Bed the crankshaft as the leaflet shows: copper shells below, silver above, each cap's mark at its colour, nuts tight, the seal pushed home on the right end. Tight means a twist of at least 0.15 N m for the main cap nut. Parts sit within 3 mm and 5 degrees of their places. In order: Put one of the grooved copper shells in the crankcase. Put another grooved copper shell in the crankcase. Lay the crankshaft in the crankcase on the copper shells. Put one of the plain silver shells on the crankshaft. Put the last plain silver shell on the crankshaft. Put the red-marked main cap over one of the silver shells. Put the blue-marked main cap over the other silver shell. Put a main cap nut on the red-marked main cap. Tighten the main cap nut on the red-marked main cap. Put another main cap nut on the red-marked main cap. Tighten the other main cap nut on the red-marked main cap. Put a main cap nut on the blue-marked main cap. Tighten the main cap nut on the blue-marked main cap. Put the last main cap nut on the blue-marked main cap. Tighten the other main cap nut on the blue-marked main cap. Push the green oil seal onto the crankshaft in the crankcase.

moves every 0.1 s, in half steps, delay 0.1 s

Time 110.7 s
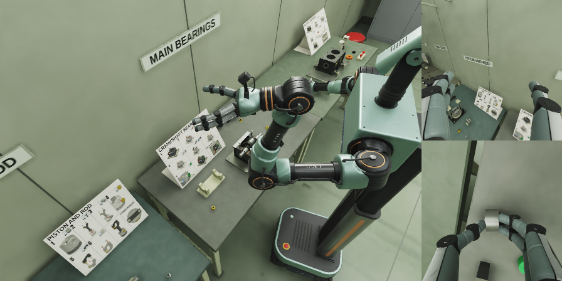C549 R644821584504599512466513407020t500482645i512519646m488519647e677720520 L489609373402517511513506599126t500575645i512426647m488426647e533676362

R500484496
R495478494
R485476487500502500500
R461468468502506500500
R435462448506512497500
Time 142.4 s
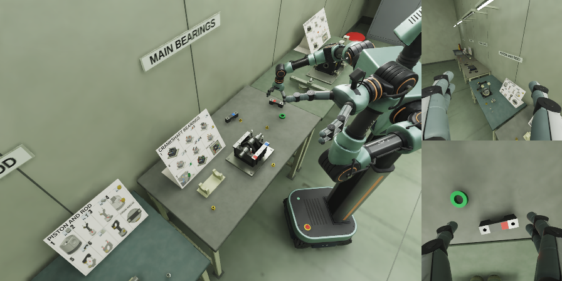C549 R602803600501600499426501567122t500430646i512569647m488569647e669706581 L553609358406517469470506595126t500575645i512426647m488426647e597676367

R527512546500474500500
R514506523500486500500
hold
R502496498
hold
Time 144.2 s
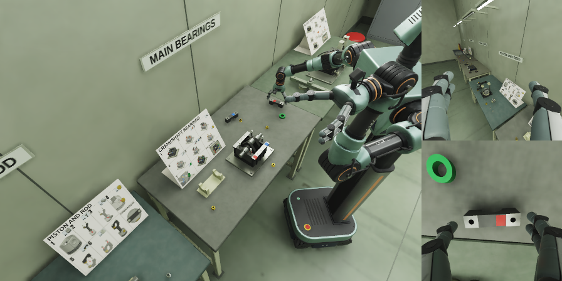C549 R606815608501600500416501555122t500430646i512569647m488569647e666715575 L552609358406517469470506595126t500575645i512426647m488426647e597676367

R502520498
R502514498
R502506498
hold
hold
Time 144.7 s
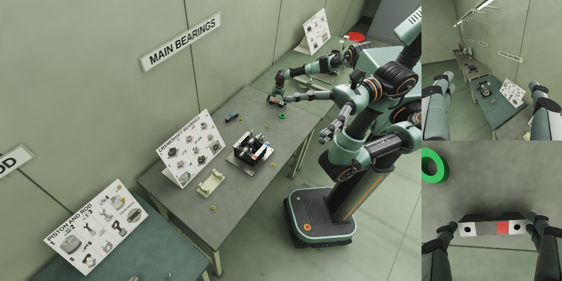C549 R606820608500600500416500555122t500430646i512569647m488569647e663719572 L553609358406517469470506595126t500575645i512426647m488426647e597676367

hold
Rt500508500i500492500m500491500
Rt500512500i500488500m500488500
Ri500489500m500488500
Rt500507500i500501500m500501500
Rt500506502i500493501m500492501
Rt500519503i500482502m500482502
Rt500530501i500472501m500472501
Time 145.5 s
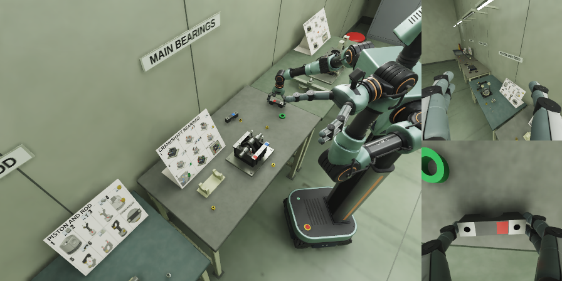C549 R606820608500600500416500555105t500439646i512561647m488561647e663719572 L552609358406517469470506595126t500575645i512426647m488426647e597676367

Rt500531501i500474501m500474501
Rt500534499i500472500m500472500
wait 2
Rt500533499
hold
R502492496
R501480494
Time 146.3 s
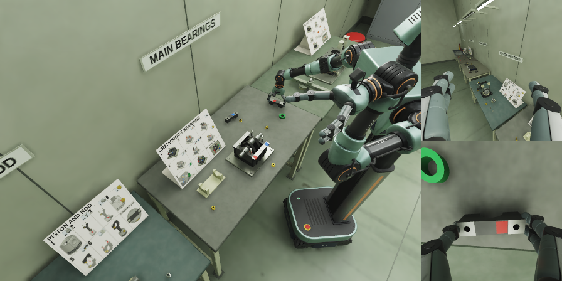C549 R606820608501600500416500555102t500440646i512559647m488559647e663719572 L553609358406517469470506595126t500575645i512426647m488426647e597676367

R490466479500490502500
R473456452500472502500
R463450427500456500500
R458448416502446500500
R453450410500440500500
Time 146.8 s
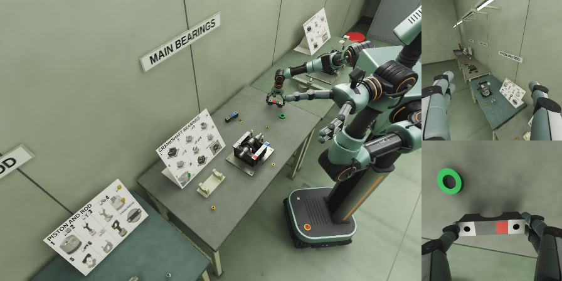C549 R601813599500600500408500538102t500440646i512559647m488559647e667716575 L553608359406517469470506595126t500575645i512426647m488426647e597676367

R453454410500440500500
R451454412500440500500
R451454408498438500500
R455454412498440500500
R453452408500440500500
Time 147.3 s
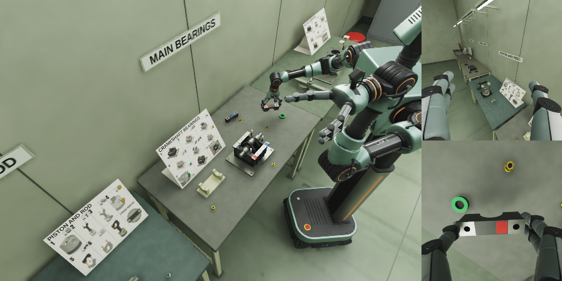C549 R587801575500600501402500482102t500440646i512559647m488559647e664721570 L552609359406517469470506595126t500575645i512426647m488426647e597676367

R453454410500440500500
R453452408500440500500
R453452408500440500500
R453454410500440500500
R453456412500440500500
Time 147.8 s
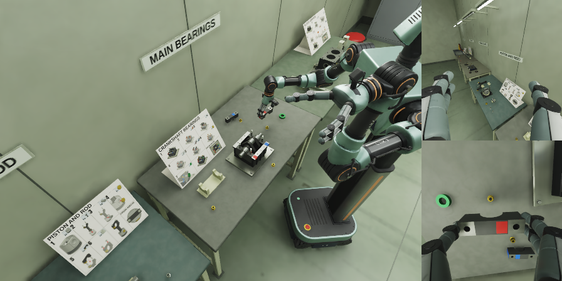C549 R574790551500600501427500431102t500440646i512559647m488559647e654733554 L552609358406517469470506595126t500575645i512426647m488426647e597676367

R453452408500438500500
R453454408500438500500
R453456406500438500500
R455464408500440500500
R451470406500438500500
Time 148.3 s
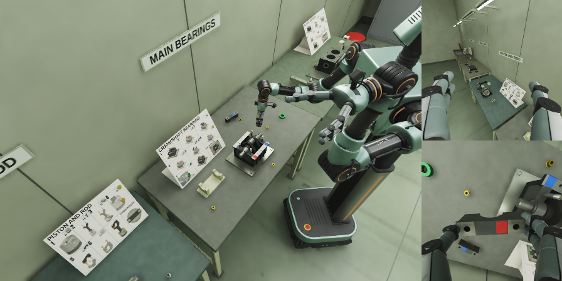C549 R560779527500600501476501403102t500440646i512558647m488559647e638739530 L552609358406517469470506595126t500575645i512426647m488426647e597676367

R451478404500438500500
R451484404500440502500
R451490406498440502500
R451492406498440500500
R451494408500440500500
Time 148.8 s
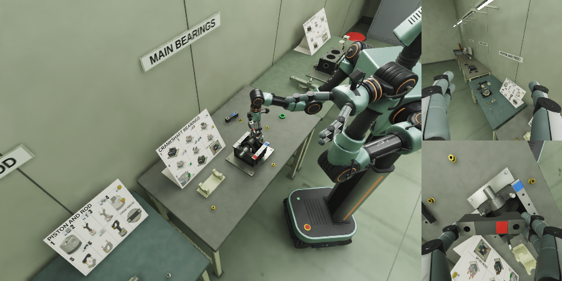C549 R546775501500600500533500406102t500440646i512559647m488559647e624735506 L552609358406517469470506595126t500575645i512426647m488426647e597676367

R453494412500444502500
R463494425500452502500
R473492444500464502500
R483492466498476502500
R495494488
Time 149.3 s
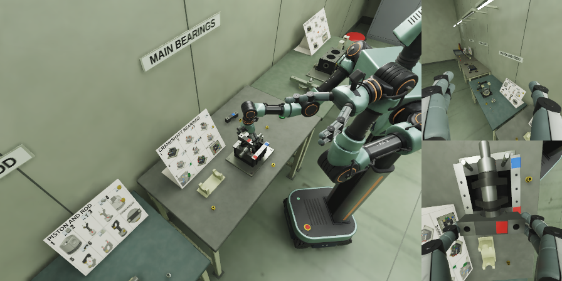C549 R534775479500600501572501431102t500440646i512559647m488559647e613724492 L552609358406517469470506595126t500575645i512426647m488426647e597676367

hold
hold
hold
R504494502500500500500
R504496502
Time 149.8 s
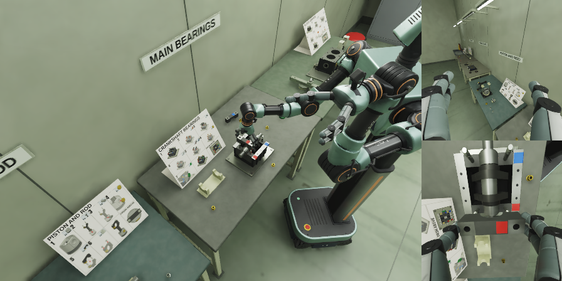C549 R533775478499600500575500434102t500440646i512559647m488559647e612723491 L553609358406517469470506595126t500575645i512426647m488426647e597676367

R504504504
R505514506
R505510506
hold
hold
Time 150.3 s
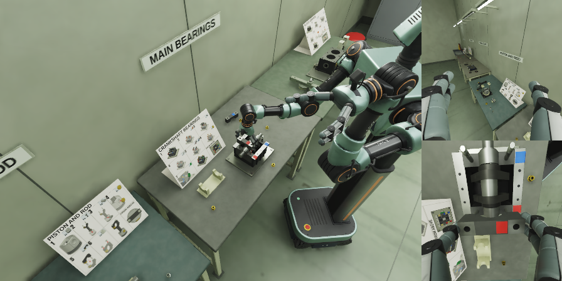C549 R533777478500600500575500434102t500440646i512559647m488559647e613723492 L552609358406517469470506595126t500575645i512426647m488426647e597676367

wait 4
R504494504
hold
hold
hold
R502496500
R502498498
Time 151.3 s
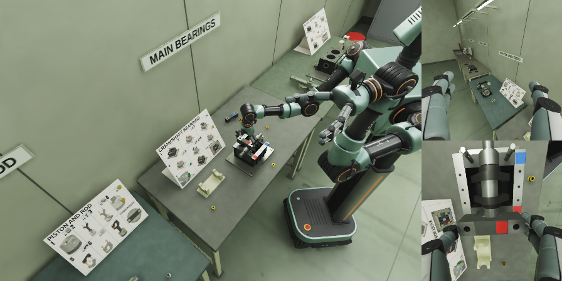C549 R534777479500600500575500434102t500440646i512559647m488559647e613724492 L552609358406517469470506595126t500575645i512426647m488426647e597676367

R502500498
R502504500
R502506502
R504506502
R504506502
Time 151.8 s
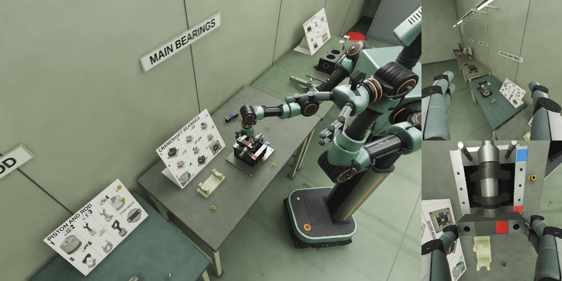C549 R533780478500600500575500434102t500440646i512559647m488559647e613723492 L552609358406517469470506595126t500575645i512426647m488426647e597676367

R504506502
R502506502
R502506502
R502504502
R504504502
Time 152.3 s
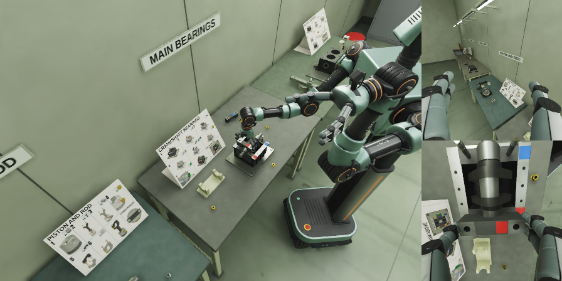C549 R533783478500600500575500434102t500440646i512559647m488559647e613723493 L552609358406517469470506595126t500575645i512426647m488426647e597676367

R504506502
R504506500
R502506500
R502506502
R504506502
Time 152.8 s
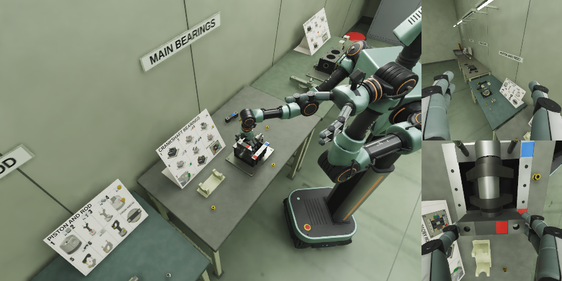C549 R533786478500600500575500434102t500440646i512559647m488559647e613723493 L552609358406517469470506595126t500575645i512426647m488426647e597676367

R504504500
R504506502
R502506502
R502506502
R502504500
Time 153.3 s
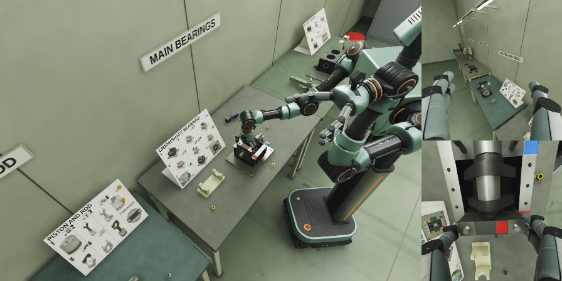C549 R533789478500600500575500434102t500440646i512559647m488559647e612723493 L552609358406517469470506595126t500575645i512426647m488426647e597676367

R504504502
R504504502
R504506502
R504494502
R504494502
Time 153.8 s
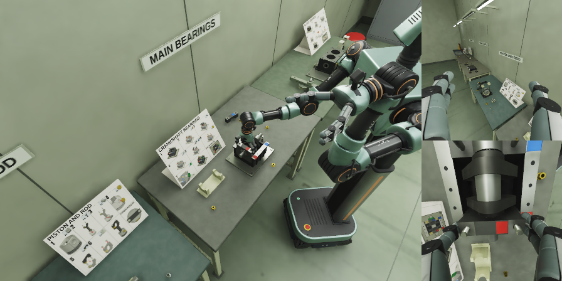C549 R533791478499600500575501434102t500440646i512559647m488559647e612723493 L553609358406517469470506595126t500575645i512426647m488426647e597676367

hold
hold
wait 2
Rt500532500i500474500m500473500
R502498500t500515501i500487501m500487501
Rt500499500i500501500m500501500
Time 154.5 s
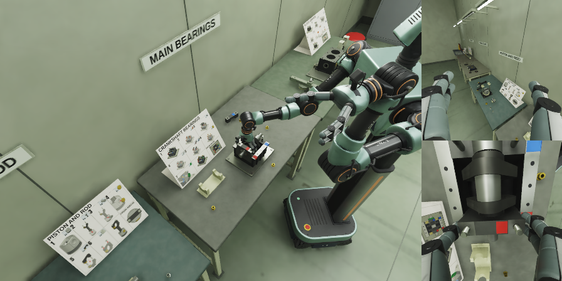C549 R533791478499600500575501434102t500440646i512559647m488559647e612723493 L552609358406517469470506595126t500575645i512426647m488426647e597676367

Rt500498500i500502500m500502500
Rt500498500i500503500m500503500
Rt500498500i500503500m500503500
Rt500493500i500507500m500507500
Rt500494500i500505500
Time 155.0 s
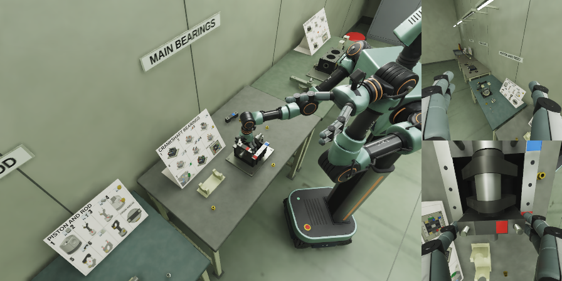C549 R533791478499600500575500434110t500435646i512563647m488563647e612723493 L553609358406517469470506595126t500575645i512426647m488426647e597676367

Rt500497500i500503500
Ri500501500
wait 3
R502492502t500499500i500501500m500501500
R504472502
R505452506500504500500
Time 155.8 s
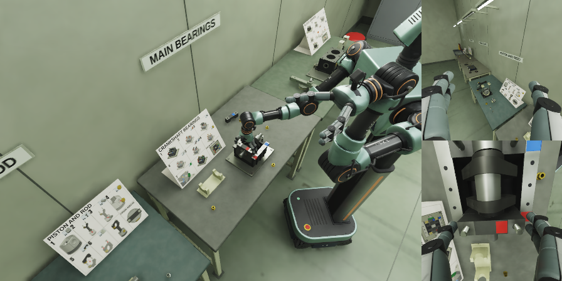C549 R533791478500600500575500434121t500430646i512568647m488569647e612723493 L553609358406517469470506595126t500575645i512426647m488426647e597676367

R515444527500518500500
R523448550500536500500
R528470564500556498500
R529488568500572498500
R529498570500578498500
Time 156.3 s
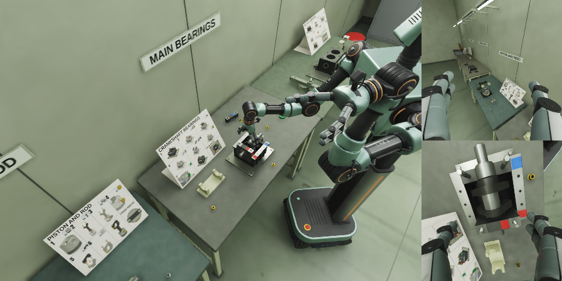C549 R537779487499600500556501417122t500430646i512569647m488569647e617728497 L553609357406517469470506595126t500575645i512426647m488426647e597676367

R529500568500578500500
R529500568500580500500
R531498567500580500500
R531498569500580498500
R531500567500578498500
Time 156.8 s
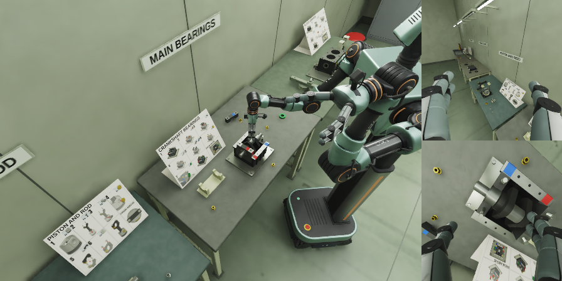C549 R544779505500600500485500401122t500430646i512569647m488569647e623734509 L552609358406517469470506595126t500575645i512426647m488426647e597676367

R529500568502578500500
R529502568502578500500
R528506566500580500500
R528508566500580500500
R528510566500578500500
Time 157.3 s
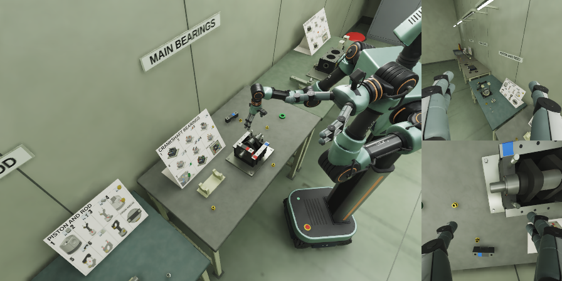C549 R552780523500600500422501437122t500430646i512569647m488569647e630737525 L553609358406517469470506595126t500575645i512426647m488426647e597676367

R528514566500578500500
R530516565500578500500
R530518563500578500500
R528520564500580500500
R528520564500580500500
